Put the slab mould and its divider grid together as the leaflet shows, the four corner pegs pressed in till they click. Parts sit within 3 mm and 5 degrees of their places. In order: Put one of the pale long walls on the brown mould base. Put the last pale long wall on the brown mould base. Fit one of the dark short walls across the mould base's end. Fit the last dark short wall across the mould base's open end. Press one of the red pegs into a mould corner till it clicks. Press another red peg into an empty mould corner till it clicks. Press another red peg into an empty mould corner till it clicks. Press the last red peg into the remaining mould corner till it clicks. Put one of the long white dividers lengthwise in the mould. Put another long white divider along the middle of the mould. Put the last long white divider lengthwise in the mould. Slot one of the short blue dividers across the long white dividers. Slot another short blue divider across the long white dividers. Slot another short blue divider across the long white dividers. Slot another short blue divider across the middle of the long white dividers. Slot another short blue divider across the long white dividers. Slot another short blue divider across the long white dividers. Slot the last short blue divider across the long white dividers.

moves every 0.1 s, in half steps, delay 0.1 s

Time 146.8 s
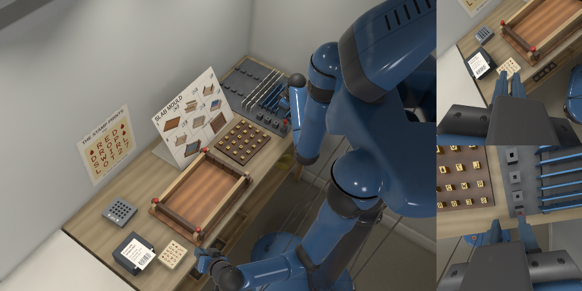C552 R582862580487599508559501581032e591832500 L485838398457562566588545515010e577832390

R515516506
hold
hold
hold
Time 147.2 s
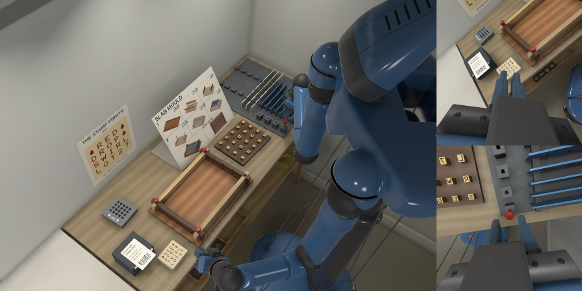C552 R585865581488599508559501581032e591832500 L485838397457562566588545515010e577832390

hold
hold
R498518501
R498536501
R500544500
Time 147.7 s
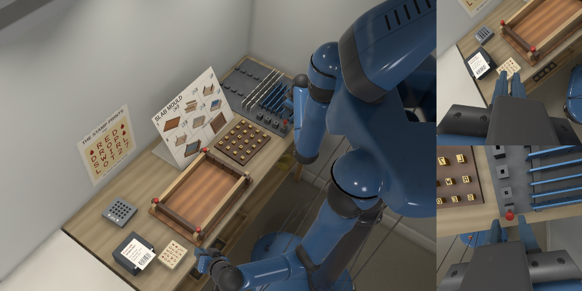C552 R585867581488599509559500581032e591832500 L485838398457562566588545515010e577832390

R500544500
R500534500
R500520500
R500510500
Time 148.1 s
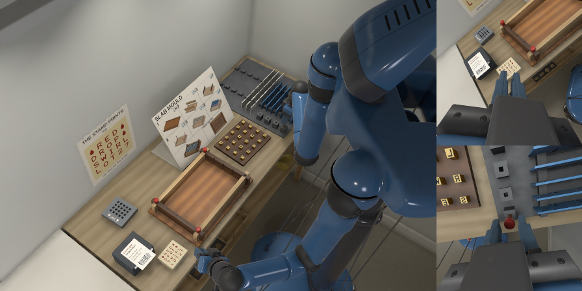C552 R585876581488599508559500581032e591832498 L485838397457562566588545515010e577832390

hold
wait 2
R500498500500500500468
hold
hold
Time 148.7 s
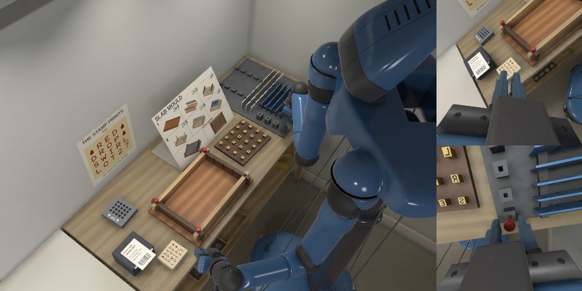C552 R585877581488599508559500581032e591832497 L485838397457562566588545515010e577832390

hold
hold
hold
hold
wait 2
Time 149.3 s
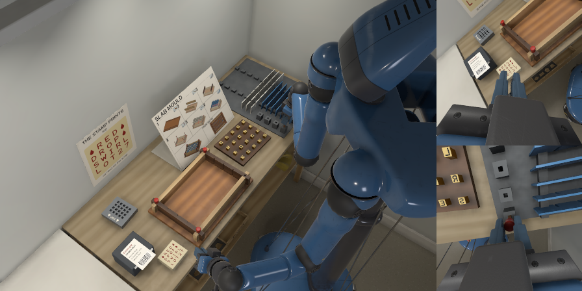C552 R585877581488599508559500581018e591832498 L485838397457562566588545515010e577832390

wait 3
R500498500 L500496500
R500490500e500490500 L500488500e500490500
R500484500e500484500 L500484500e500484500
R502488499e500488500 L500490500e500488500
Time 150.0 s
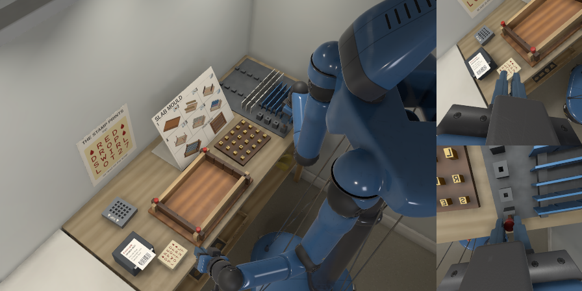C552 R585875581488599508559500581018e591830498 L485835397457562566588545515010e577830389

hold
R500500500
hold
hold
R500474500
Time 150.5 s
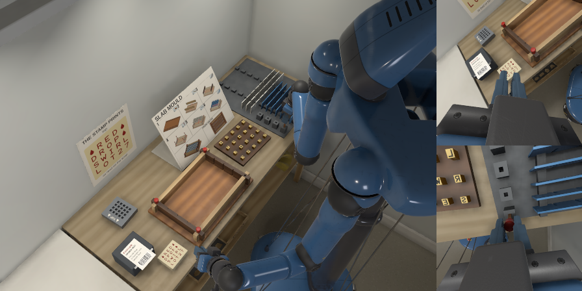C552 R585875581488599508559500581018e591830497 L485835398457562566588545515010e577829390

R499448498
R488432497
R472428494
R442452485
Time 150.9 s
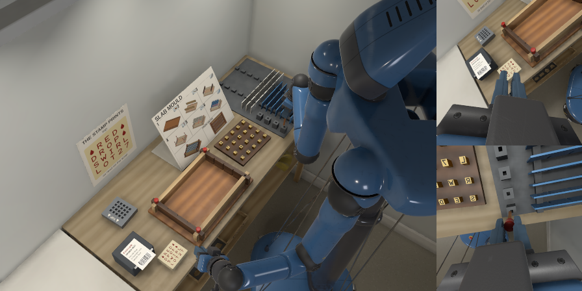C552 R582861580488599509559500581018e591830500 L485835397457562566588545515010e577829390

R414480476
R401494469
R398498466
R401498459
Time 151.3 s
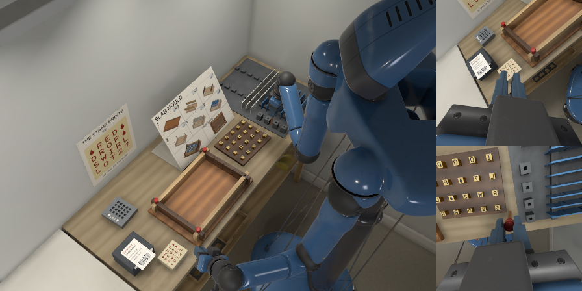C552 R564858575489599509559500581018e591830500 L485835398457562566588545515010e577829390

R407498451
R414498441
R421498430
R432498419
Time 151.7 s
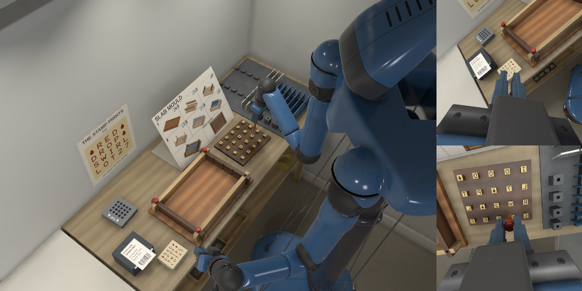C552 R542857562489599509559500580018e594830499 L485835398457562566588545515010e577829390

R443498410
R458498403
R473498399
R486500396
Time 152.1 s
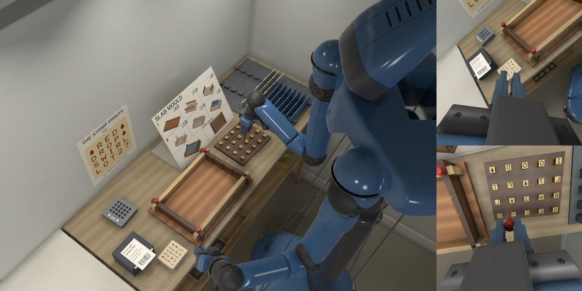C552 R532857544488599509559499580018e598830497 L485835397457562566588545515010e577829390

R495500394
R502498393
R509498396
R511502404
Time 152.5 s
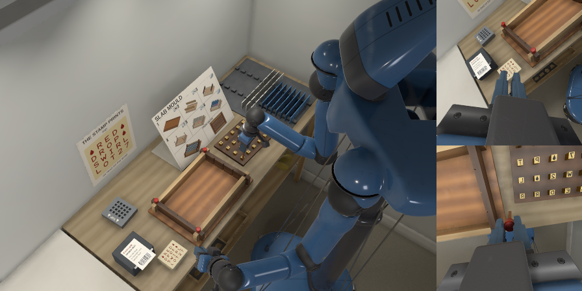C552 R531856521488599509559500580018e609828497 L485835397457562566588545515010e577829390

R511506417
R508514443
R503520469
R501516489
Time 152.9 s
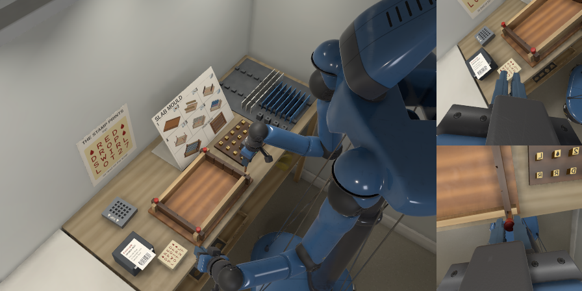C552 R532859505488599509559500581018e615827504 L485835397457562566588545515010e577829389

R500508497
hold
hold
hold
R500504500
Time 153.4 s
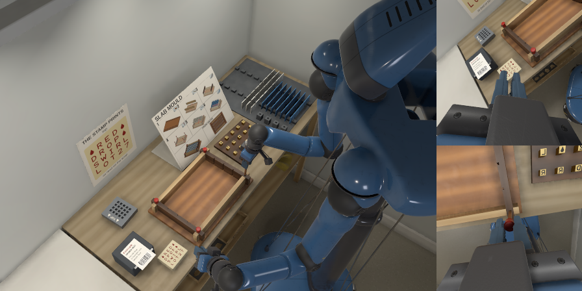C552 R532860504488599508559500581018e615827504 L485835397457562566588545515010e577829390

R500506500500500503500
R500506500
R502506499
R500506500
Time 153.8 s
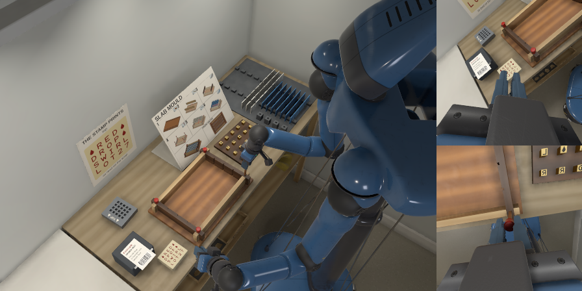C552 R532861504487599508559501581018e617827504 L485835398457562566588545515010e577829390

R500506500
R500506500
R500506500
hold
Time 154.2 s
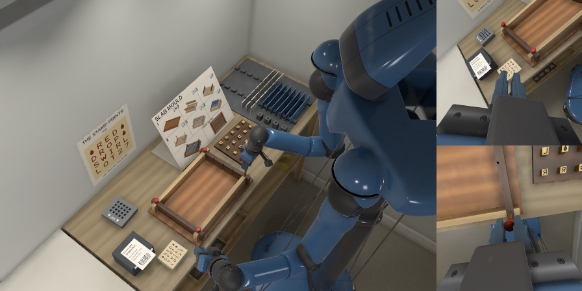C552 R532863504487599508559501581018e617826504 L485835397457562566588545515010e577829390

hold
hold
R500512500
R500524500
R500524500
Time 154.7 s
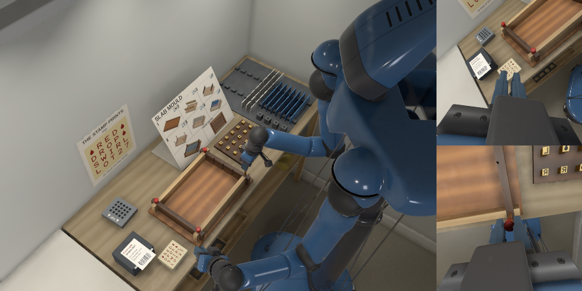C552 R532864504487599508559501581018e617826504 L485835397457562566588545515010e577829390

R500518500
R502514499
R502512499
R500514500
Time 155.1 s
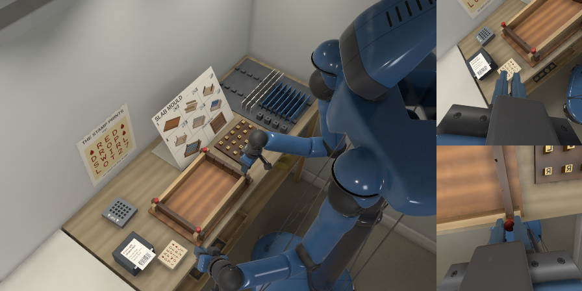C552 R532868504487599509559501581018e619826504 L485835397457562566588545515010e577829390

R500516500
R500520500
R502530499
R503536500
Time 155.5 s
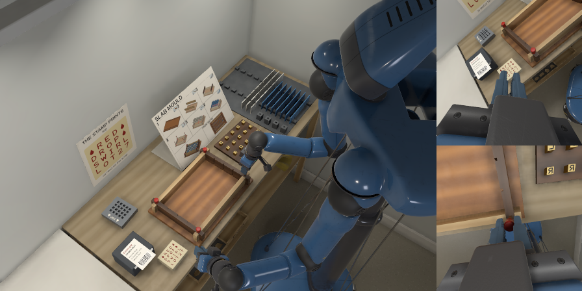C552 R532871504486599508559502581019e619826504 L485835397457562566588545515010e577829390

R501538502
R501534502
R501528502
R501518502
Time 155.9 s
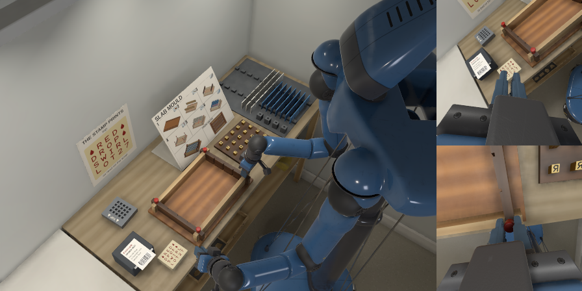C552 R532877504486599508559502581018e620825504 L485835397457562566588545515010e577829390

hold
hold
R501502502
R501498502
hold
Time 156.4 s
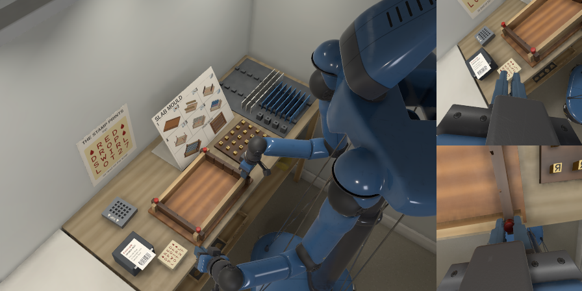C552 R532878504486599508559502581018e620826504 L485835397457562566588545515010e577829389

hold
hold
R500498500502500499512
hold
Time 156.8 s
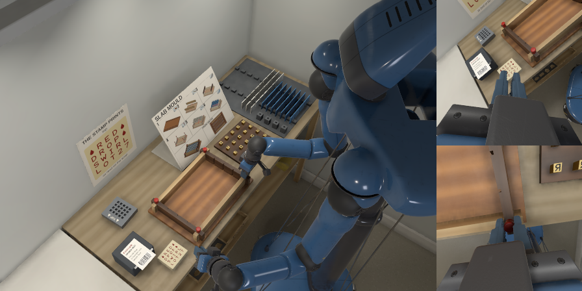C552 R532878504487599508559501581018e620826504 L485835397457562566588545515010e577829389

hold
hold
hold
hold
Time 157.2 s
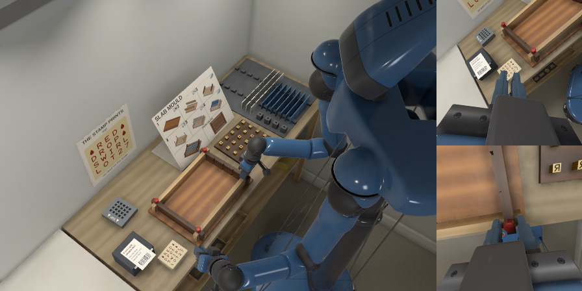C552 R532878504487599508559501581030e619826504 L485835398457562566588545515010e577829389

R500488500
R500472500
R500464500
R500470500
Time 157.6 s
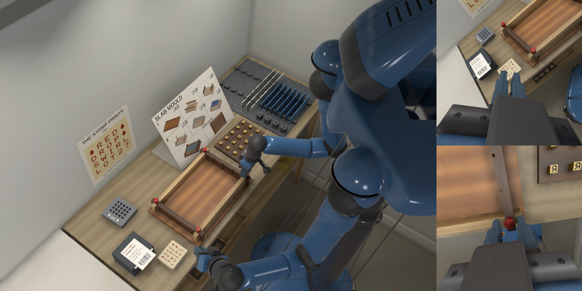C552 R532873504487599508559501581030e619826504 L485835398457562566588545515010e577829390

R500480500
hold
hold
hold
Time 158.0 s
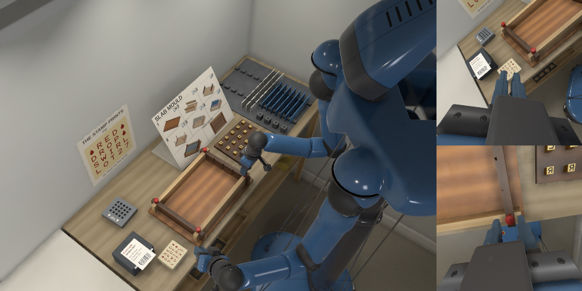C552 R532870504487599508559501581030e618826504 L485835397457562566588545515010e577829390

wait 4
B498498500
B493490500
B487481500
R505500506 B482474500
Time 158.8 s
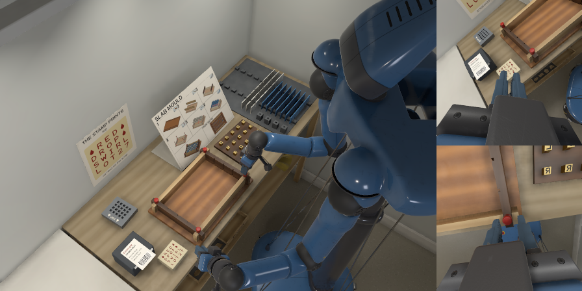C552 R535870507488599509559500581030e621826508 L487836400457562566588544516010e580829394

B479471500
B480472500
B484477500
B491486500
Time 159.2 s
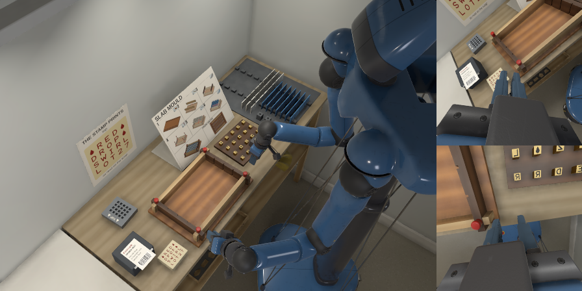C552 R545870521487599508559501581030e630826520 L498834415457562566588545515010e589829405

hold
R492500491
hold
hold
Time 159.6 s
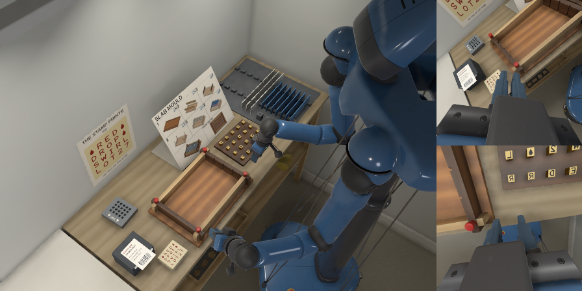C552 R544870520487599509559500581030e631826521 L496836414457562566588544516010e589829406

hold
hold
hold
hold
